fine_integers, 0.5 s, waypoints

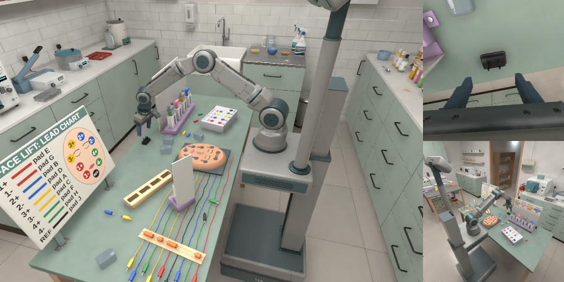R 734 0 81, 21 -5 -98, 16 99 -1, 72. Base. Camera 61 1022 831, 22 -78 -58, -96 -27 -1
73366,7,8059,2381,29150,-458,7195,0,0,0

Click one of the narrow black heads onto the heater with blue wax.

73338,-199,6917,939,29646,-142,7195,-8,-2,-1
